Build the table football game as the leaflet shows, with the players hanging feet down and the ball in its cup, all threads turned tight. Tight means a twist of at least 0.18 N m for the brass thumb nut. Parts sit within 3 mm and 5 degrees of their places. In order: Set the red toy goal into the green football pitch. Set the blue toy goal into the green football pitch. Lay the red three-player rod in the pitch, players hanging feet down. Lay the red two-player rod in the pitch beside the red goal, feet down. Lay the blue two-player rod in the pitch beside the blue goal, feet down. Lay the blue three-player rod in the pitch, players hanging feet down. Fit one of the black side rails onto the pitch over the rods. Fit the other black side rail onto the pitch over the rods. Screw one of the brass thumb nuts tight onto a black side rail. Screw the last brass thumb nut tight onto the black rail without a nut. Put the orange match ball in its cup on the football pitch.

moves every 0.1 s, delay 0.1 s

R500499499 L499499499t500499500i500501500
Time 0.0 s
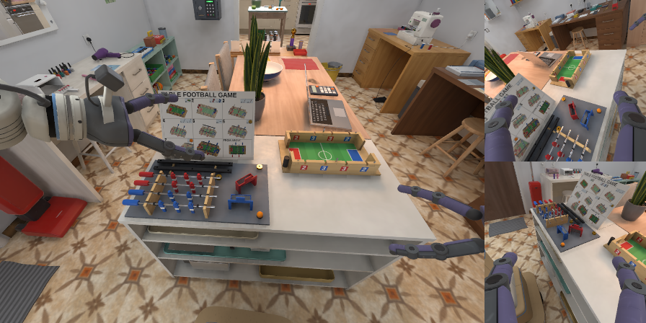C545 R574586295427546551555496583126t500426646i500574647e633573209 L469556326573543554545530416126t500575646i500426647e366531274 E507545

L499498499t500488500i500512500
L500497499i500512500
L500497499t500489500i500511500
Lt500493500i500511500
Lt500494500i500511500
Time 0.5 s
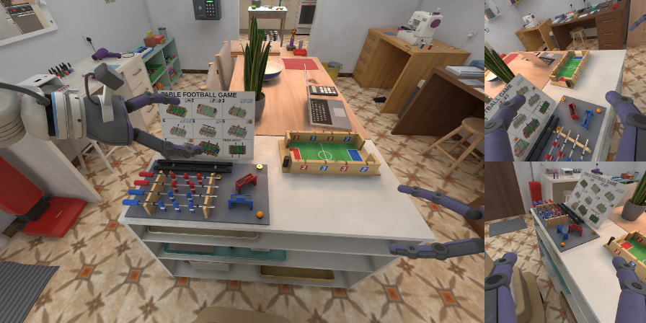C545 R574586295427546551555497583126t500426646i500574647e633573209 L469555326573543554545530416108t500563646i500438647e366531274 E507545

Lt500495500i500511500
Lt500494500i500511500
Lt500493500i500511500
Lt500492500i500511500
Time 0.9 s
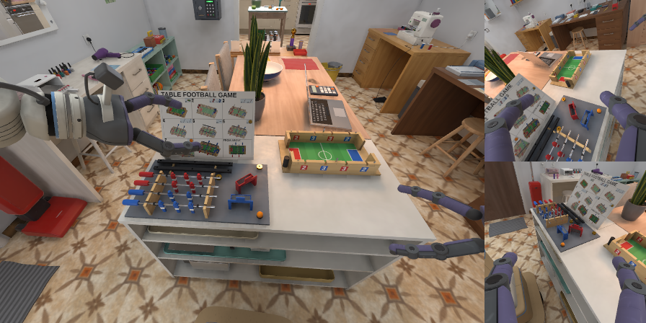C545 R574586295427546551555497583126t500426646i500574647e633573209 L469555326573543554545530416088t500555646i500451647e366531274 E507545

L499498498t500492500i500511500
L499497498t500492500i500512500
Lt500492500i500512500
Lt500492500i500512500
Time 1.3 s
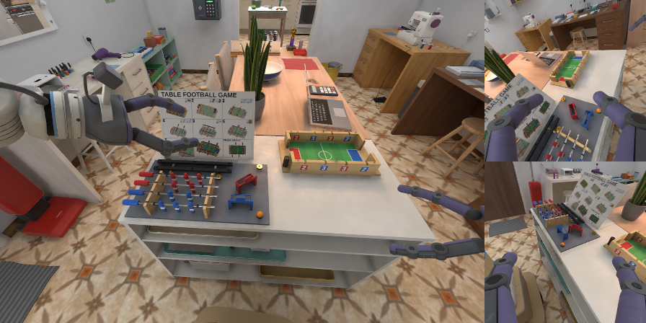C545 R574586295427546551555497583126t500426646i500574647e633573209 L469555326573543554545530416065t500545646i500464647e366531273 E507545

Lt500489500i500513500
R499498499 Lt500488500i500506500
R499496499 L499496498t500488500i500506500
R499490499e497499504 L499491498t500487500i500504500e500495501
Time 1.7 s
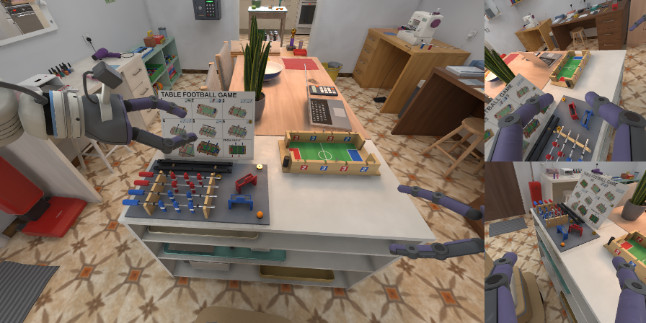C545 R574586295427546551555497583126t500426646i500574647e633573209 L469555326573543554545530416039t500533647i500477647e366531274 E507545

R500485498e496496506 L499486498t500496499i500509498e501495504
R500486498e496494505 L500486499t500488495i500521492e502500507
R499493499e498498504 L500493499t500497500i500500499e503507508
Li500494502e502506505
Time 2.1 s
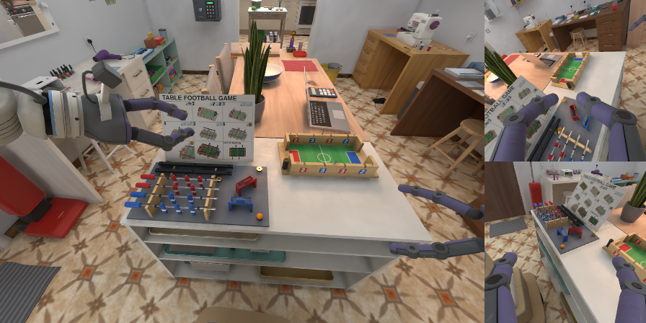C545 R574586295427546551555497583126t500426646i500574647e632577211 L469555326573543554545530416018t500522645i500487645e366534275 E507545

Lt500502502
hold
hold
B501498500
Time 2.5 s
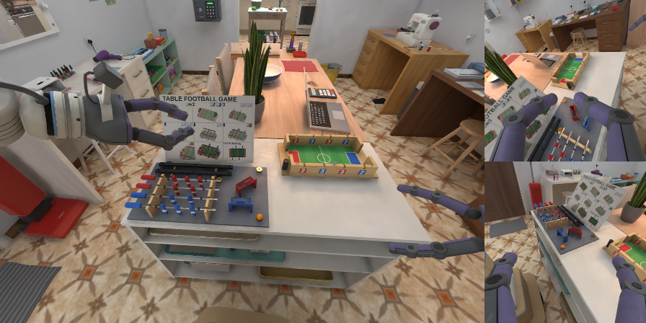C545 R574586296427546551555497583126t500426646i500574647e631577212 L469555326573543554545530416021t500520646i500482647e366536276 E507545

B503491498
B506482495
B509471493
L504498499 B512461491
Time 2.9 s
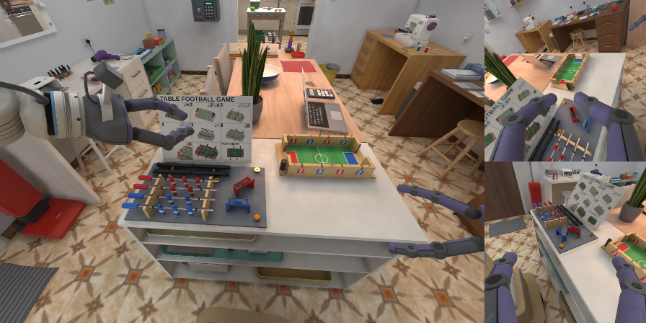C545 R574586296427546551555496583126t500426646i500574647e633577212 L469555326573542554545530416022t500520646i500481647e368536277 E507545

B515452489
B516446487
B518439486
B519437485
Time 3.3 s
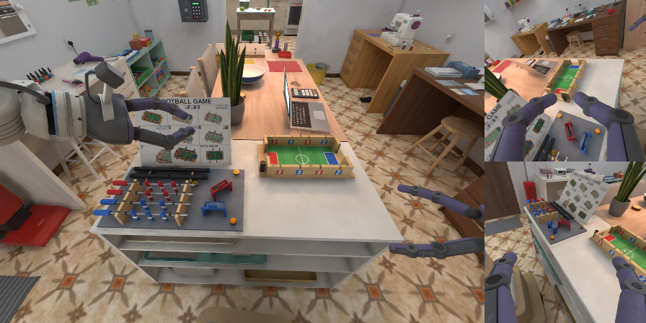C545 R574586296427546551555497583126t500426646i500574647e632577212 L469555326573543554545530416022t500520646i500481647e367536277 E507545

B520434484
B520434485
B520436485
B518442486
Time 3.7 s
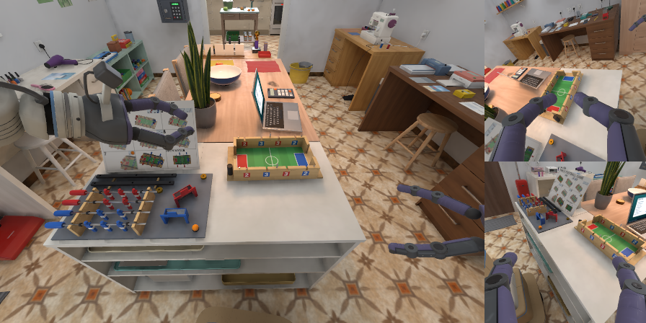C545 R574586296427546551555497583126t500426646i500574647e631577212 L469555326573543554545530416022t500520646i500481647e366536276 E507545

B517446487
B514454489
B512462491
B509471493
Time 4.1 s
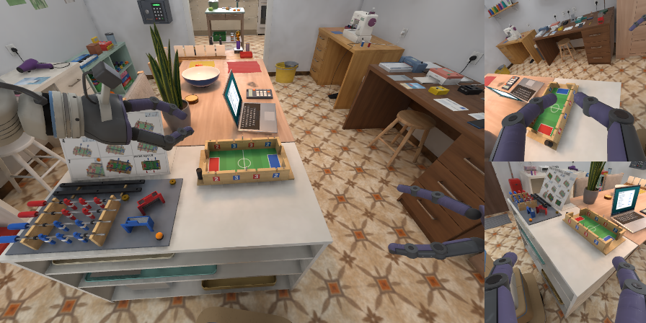C545 R574586295427545550555497583126t500426646i500574647e630577211 L469555326572543554545530416022t500520646i500481647e365536276 E507545

B506482496
hold
hold
hold
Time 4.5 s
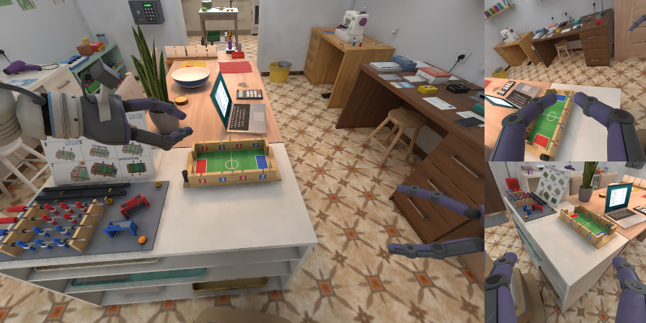C545 R573586295427545550555497583126t500426646i500574647e630577212 L468555326572543554545530416022t500520646i500481647e365536275 E507545

hold
hold
hold
hold
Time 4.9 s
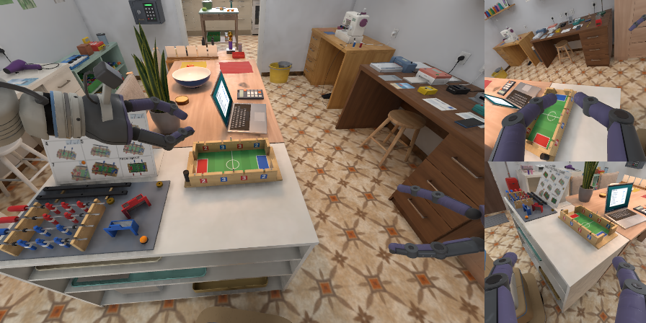C545 R574586296427546551555497583126t500426646i500574647e632577212 L469555326573543554545530416022t500520646i500481647e367536276 E507545

hold
hold
L499499499499500499500
L499500499497499498500
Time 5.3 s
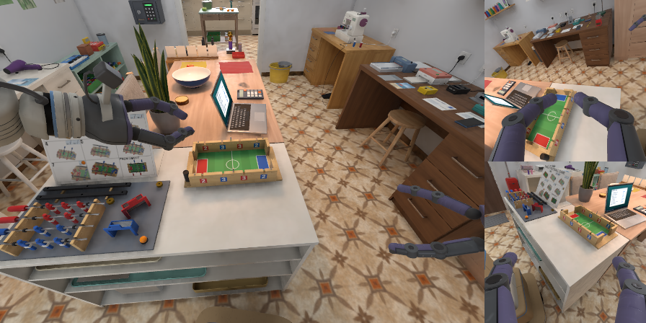C545 R574586296427546551555497583126t500426646i500574647e631577212 L469555326573543554545530416022t500520646i500481647e366536276 E507545

L499501500495497497500
L499502500492496495500
L498503500489494492500
L497504501486493490500
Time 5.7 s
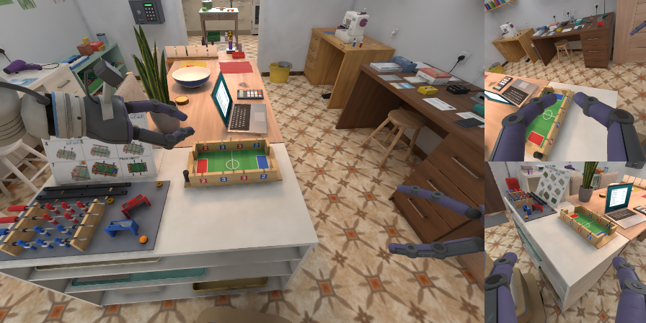C545 R574586296427546551555497583126t500426646i500574647e631577212 L469556326573543553549522416022t500520646i500481647e366537276 E507545

L497505501483492489500
L496506501481490487500
L496507502478488485500
L495508502475487484500
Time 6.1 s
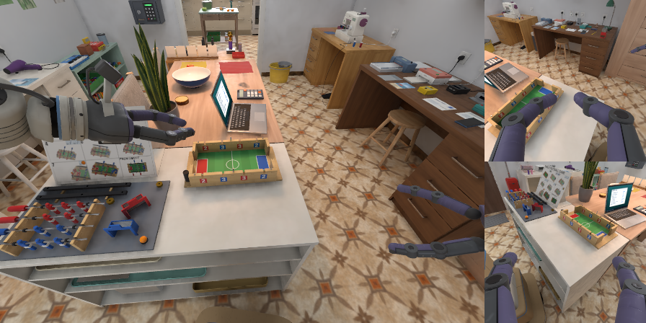C545 R574586296427546551555497583126t500426646i500574647e631577212 L468558327573544552560493421022t500520646i500481647e365538275 E507545

L494509503473486483500
L494510503471484481500
L493511503468482479500
L492512503466481479500
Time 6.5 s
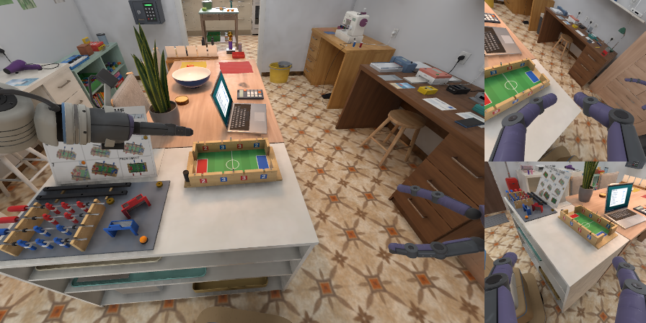C545 R574586296427546551555497583126t500426646i500574647e631577212 L466562329574545550567449446022t500520646i500481647e364541273 E507545

L491513503464480478500
L490514504462478477500
L489515504461477476500
L488515504460476475500
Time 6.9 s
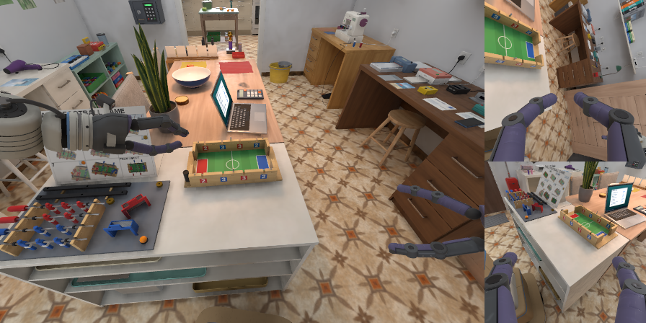C545 R574586296427546551555497583126t500426646i500574647e631577212 L462569331575546548552414502022t500520646i500481647e362543270 E507545

L486517504458474474500
L485518504458474475500
L485518504457473475500
L484519503456472474500
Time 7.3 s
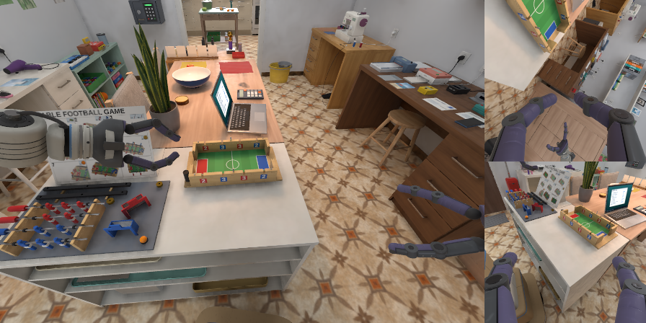C545 R574586296427546551555497583126t500426646i500574647e631577212 L457576333575547547507424564022t500520646i500481647e361545265 E507545

L482519502457472474500
L481520502458471474500
L480520501457470474500
L479520501457470474500
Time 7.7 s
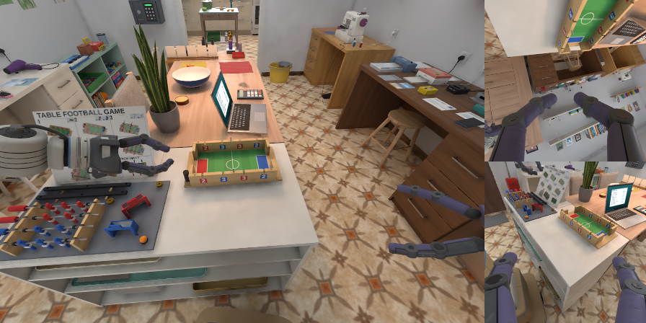C545 R574586296427546551555497583126t500426646i500574647e632577212 L449585334573549547454483587022t500520646i500481647e359546261 E507545

L479521500458470474500
L478521499459470475500
L477520498459469475500
L476520498461469475500
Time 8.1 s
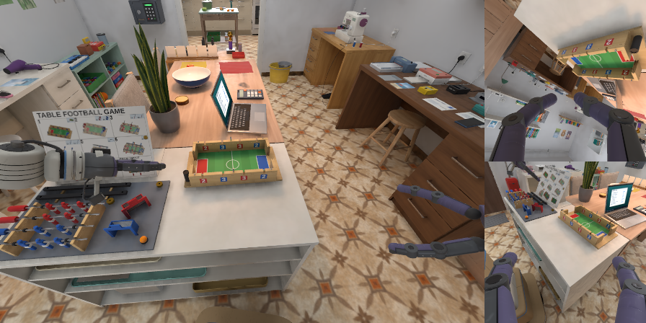C545 R574586296427546551555497583126t500426646i500574647e632577212 L441594335571551549430551549022t500520646i500481647e358546256 E507545

L477519497463470476500
L477519495464471477500
L477517495466471478500
L477516494468472479500
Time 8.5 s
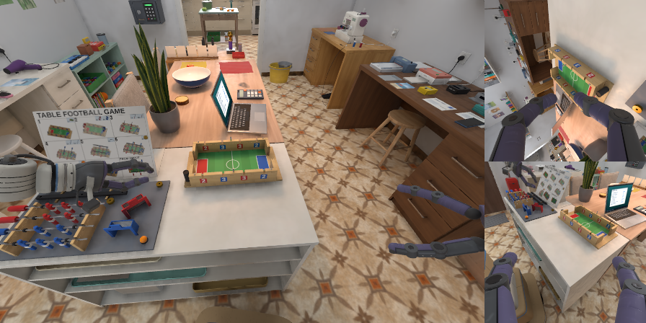C545 R574586296427546551555497583126t500426646i500574647e632577212 L430603334568554550449583480022t500520646i500481647e357545252 E507545

L476516494469472479500
L478515493471473480500
L478514493472474481500
Re500500502 L480512493475476483500e500493497
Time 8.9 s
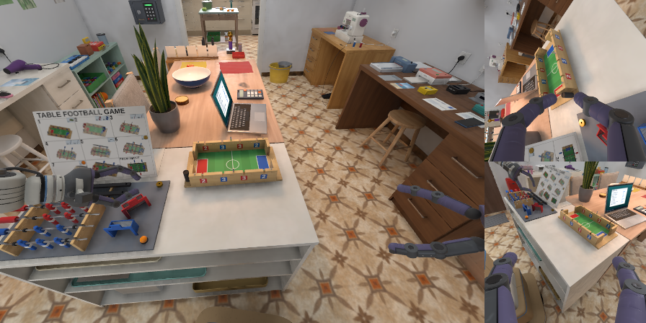C545 R574586296427546551555497583126t500426646i500574647e632577212 L420611332564557552493572431022t500520646i500481647e356543249 E507545

L481511492477477484500
L483510492479479486500
L484508493482481487500
L484508493483482488500
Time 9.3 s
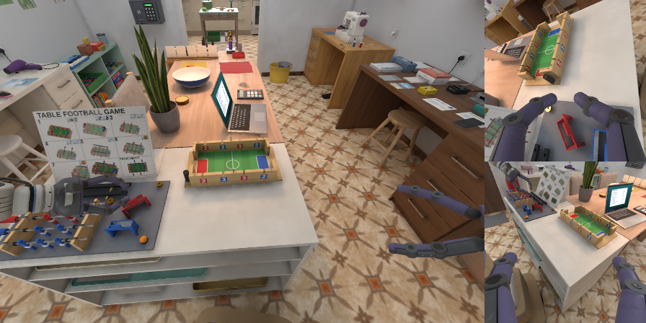C545 R574586296427546551555497583126t500426646i500574647e632577212 L412616329560560553533541415022t500520646i500481647e356541247 E507545

L486506494485484490500
L488505494487486491500
L490504495489488492500
L491503495491489493500
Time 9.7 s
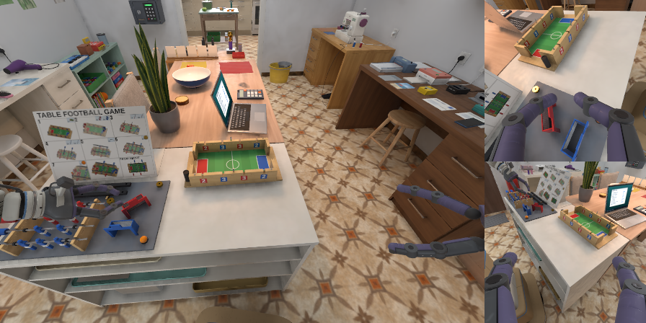C545 R574586296427546551555497583126t500426646i500574647e632577212 L406620327557563553557515420022t500520646i500481647e356539246 E507545

L494502496493492495500
L495501497495494497500
L497500498497496498500e501498502
hold
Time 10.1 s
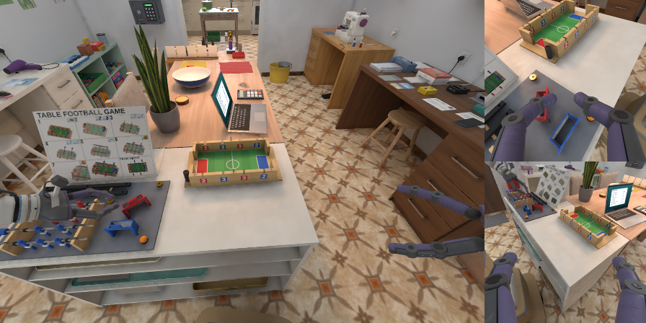C545 R574586296427546551555497583126t500426646i500574647e632577212 L403621325556564553568501427022t500520646i500481647e356539245 E507545

hold
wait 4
L501499499
hold
hold
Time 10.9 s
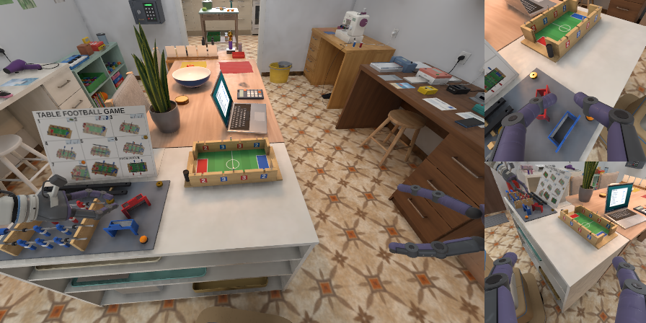C545 R574586296427546551555497583126t500426646i500574647e632577212 L403621325555564553569500428022t500520646i500481647e356537246 E507545

L501499500
L500504505
L500510512
L499517521
L498522527
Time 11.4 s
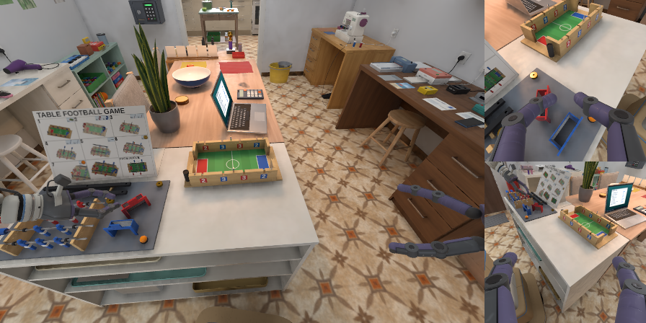C545 R574586296427546551555497583126t500426646i500574647e632577212 L403623328555564553569500428022t500520646i500481647e356541248 E507545

L498524529
L498523527
L499519520
L500514512
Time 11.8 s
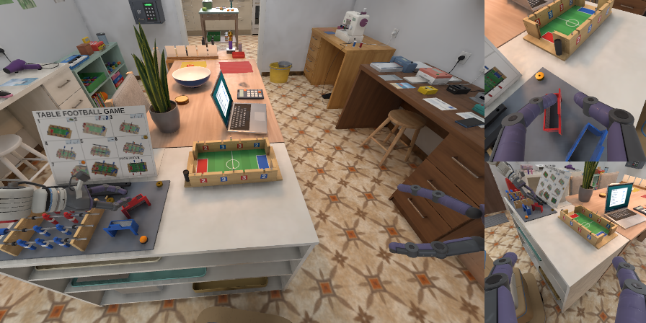C545 R574585296427546551555497583126t500426646i500574647e632577212 L402633340556564553569500428022t500520646i500481647e359553257 E507545

L500506505
hold
L500499499
hold
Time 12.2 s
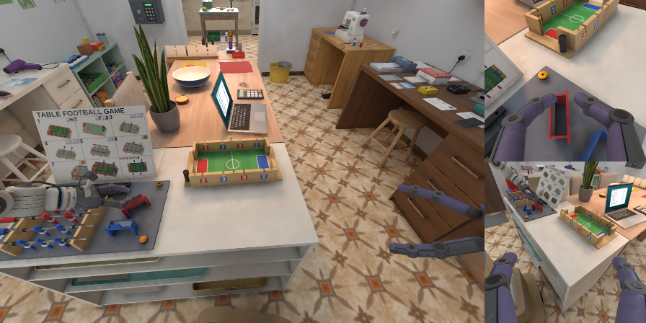C545 R574585296427546551555497583126t500426646i500574647e632577212 L402638343555564553569500428022t500520646i500481647e360558260 E507545

L500500498
L499503495
L497506493
L497510494500499500500
L499513496
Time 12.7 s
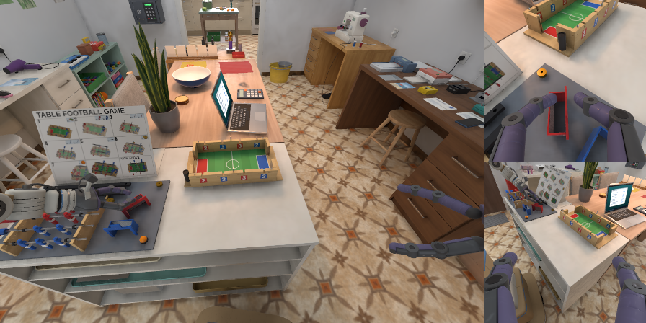C545 R574586296427546551555497583126t500426646i500574647e632577212 L401639342555564553569500428022t500520646i500481647e360558259 E507545

L500513498
L500511499
L501506499
hold
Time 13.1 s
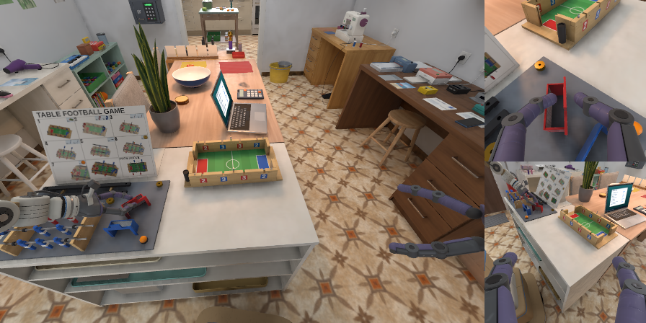C545 R574586296427546551555497583126t500426646i500574647e632577212 L401645341555564553570500428022t500520646i500481647e362562260 E507545

hold
Lt500495500i500506500
hold
Lt500495500i500506500
Lt500495500i500506499
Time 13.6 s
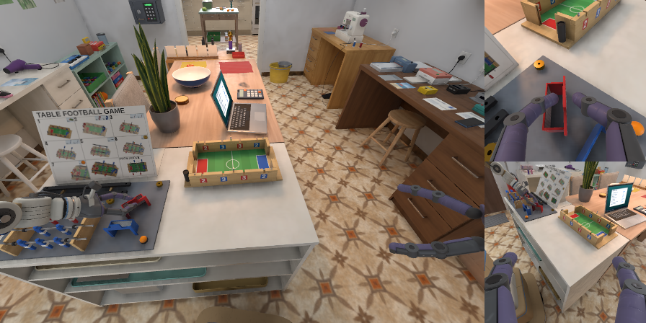C545 R574586296427546551555497583126t500426646i500574647e632577212 L401646341555564553570500428015t500516646i500484647e362562260 E507545

Lt500495500i500506500
Lt500495500i500505500
Lt500495500i500505500
Lt500495500i500505500
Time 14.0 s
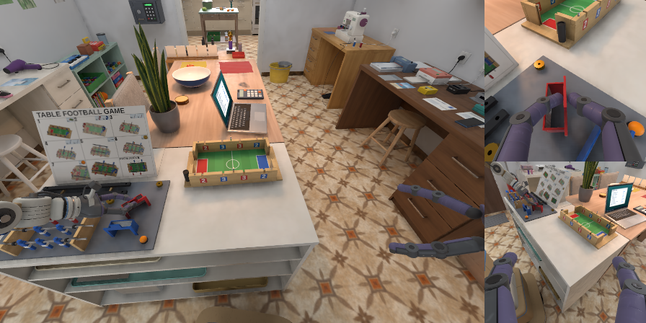C545 R574586296427546551555497583126t500426646i500574647e632577212 L401646341555564553570500428003t500511646i500491647e362562260 E507545

L500499499t500496498i500508496
Lt500486492i500523487
Lt500477486i500535476
Lt500475484i500536474
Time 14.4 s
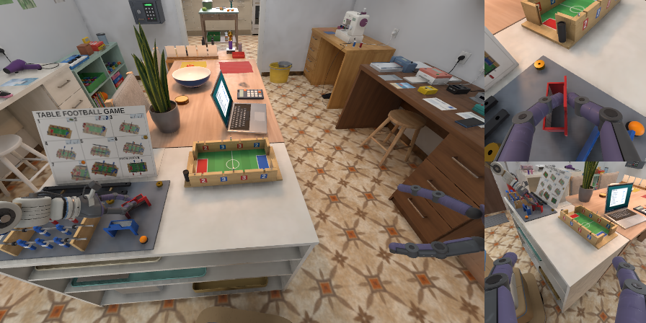C545 R574586296427546551555497583126t500426646i500574647e632577212 L401646341555564553570500428000t500509646i500493646e362562260 E507545

Lt500475485
Li500536475
hold
hold
L504492504500498500500
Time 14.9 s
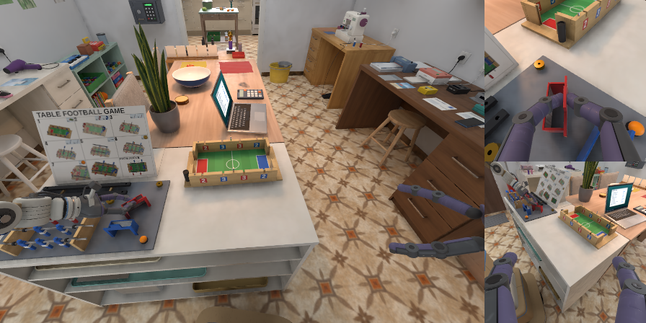C545 R574586296427546551555497583126t500426646i500574647e632577212 L401646341555564553570500428000t500507645i500493646e362562260 E507545

L509486511500495500500
L518483522500489500500
L526485531500485500500
L532484539500482500500
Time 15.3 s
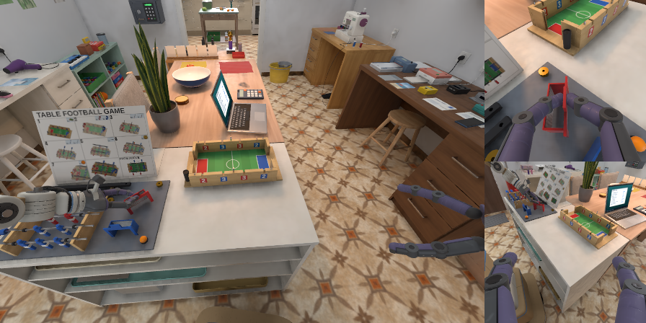C545 R574585296427546551555497583126t500426646i500574647e632577212 L404642346551564557575500434000t500507645i500493646e362562261 E507545

L533485540500481500500
L534485541500480500500e522517530
L533485540500480501500
L533485541501480501500e535524533
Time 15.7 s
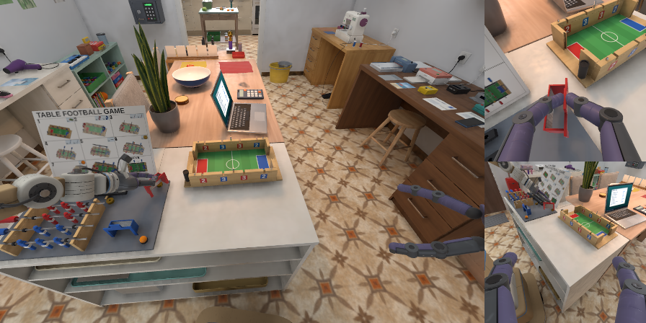C545 R574586296427546551555497583126t500426646i500574647e632577212 L418636364534564569590499457000t500507645i500493646e368568271 E507545

L533486542501480501500e544531532
L534486542500480500500e554532532
L533486541500481500500e561527531
L530488536500482500500e561518527
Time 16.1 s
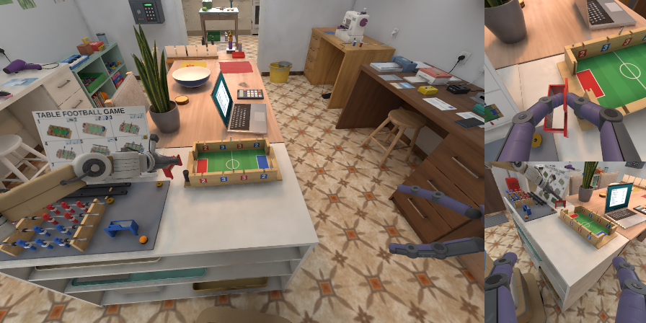C545 R574586295427546551555497583126t500426646i500574647e631577212 L431631383512564576599500484000t500507645i500493646e386580285 E507545

L526492531500484501500e558510523
L518497522501488501500e545504516
L511502514501492501500e532502510
L504502506e518501505
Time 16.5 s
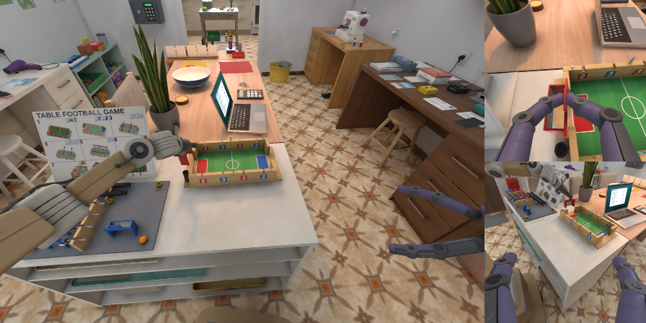C545 R574586295427546551555497583126t500426646i500574647e631578211 L441628396496565576600500506000t500507645i500493646e408585294 E507545

L500501501
hold
hold
hold
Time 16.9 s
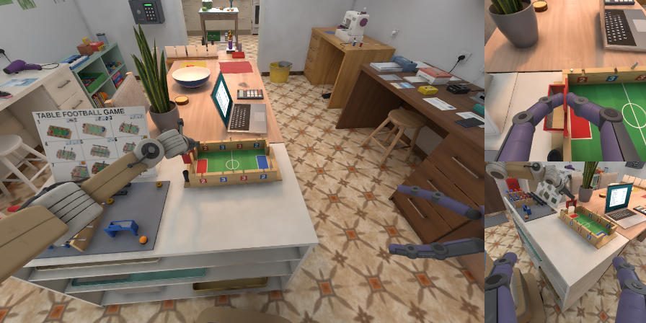C545 R574586295427546551555497583126t500426646i500574647e631578211 L443629398493564576600500510000t500507645i500493646e413585295 E507545

hold
L498499499
L497500499
hold
hold
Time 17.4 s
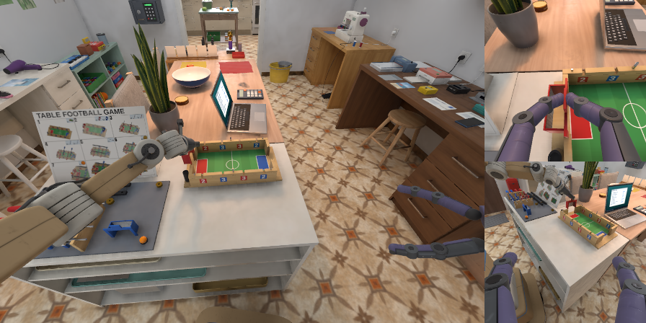C545 R574586295427546551555497583126t500426646i500574647e631578211 L442629398493564576600500509000t500507645i500493646e412585295 E507545

hold
L500498499500497501500
L501499500500494503500
L501502500e513502502
